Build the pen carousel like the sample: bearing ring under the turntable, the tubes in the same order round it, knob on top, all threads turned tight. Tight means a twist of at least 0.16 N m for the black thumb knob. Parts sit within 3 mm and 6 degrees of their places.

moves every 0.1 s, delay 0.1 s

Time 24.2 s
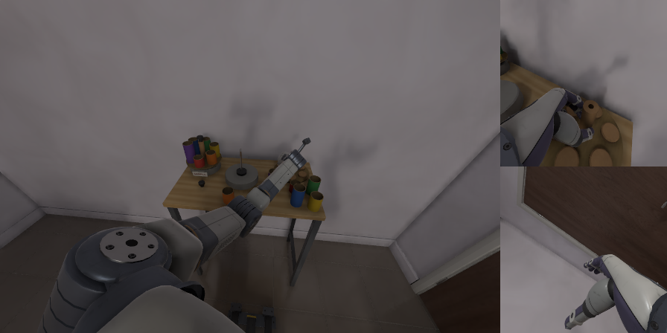C537 R626543279522489597597496477096t515488623i521606624m504606625r487607622l472604602e607614190 L557629431552573543564500423023t515474625i524436626m506436626r490460566l478461560e494605328 E541537

Lt503471489i498514495m499513494
Lr500500497l501500497
L500494500t502475492r500500497l501499497
L500486500t502481494i498510497m500511496r500500497
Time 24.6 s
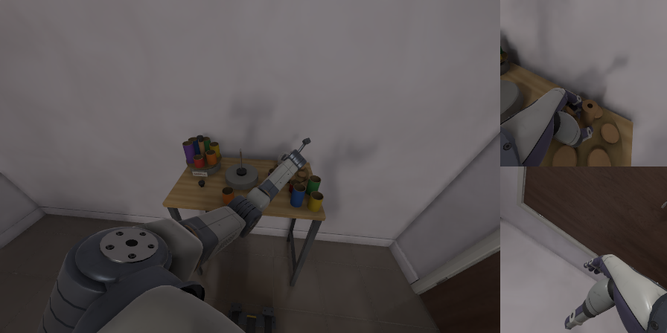C537 R626543279522489597597496477096t515488623i521606624m504606625r487607622l472604602e607614190 L557629431552574543564500423019t515471624i524437625m505436625r490460563l479461557e494605328 E541537

L500472500r500500497l500500498e498493506
L500459500r500499497l500500498
L500450500t502477492i498512496m500512495l500500498
L499446499t502475491i498513495m500513494r500499498l500499498
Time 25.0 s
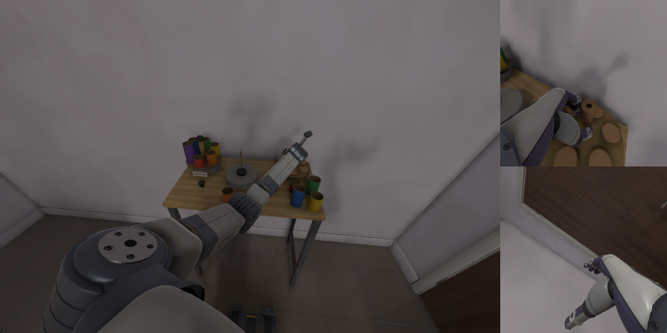C537 R626543279522489597597496477096t515488623i521606624m504606625r487607622l472604602e607614190 L557619431552574543564500423020t515471624i524437625m506436625r490460559l479460554e494603330 E541537

L490449495500499500500t503472490i498514495m500515494r500499498
L477454488500498500500l500499499
L465465483500496500500r499499499l500499499
L458474480500495500500r499499499
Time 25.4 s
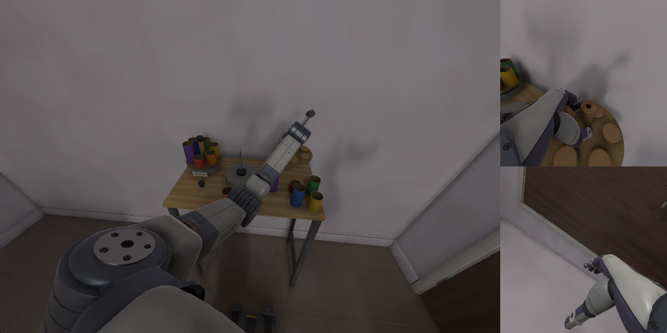C537 R626543279522489597597496477096t515488623i521606624m504606625r487607622l472604602e607614190 L552597429552573544565500424019t515471624i524437625m507436625r490459557l478459552e493600332 E541537

L455480477500495500500e475516499
L453481477500495500500e473514500
L454481478500495501500
L452481480500494500500
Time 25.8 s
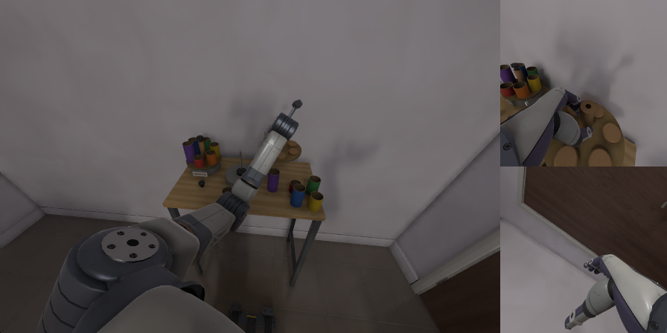C537 R626543279522489597597496477096t515488623i521606624m504606625r487607622l472604602e607614190 L536588421549573547570500428019t515471624i524437625m507436625r490458556l478459551e484606332 E541537

L451481483499494500500
L450480488499495500500
L450481496500495501500e475496508
L449482505500494501500e475492510
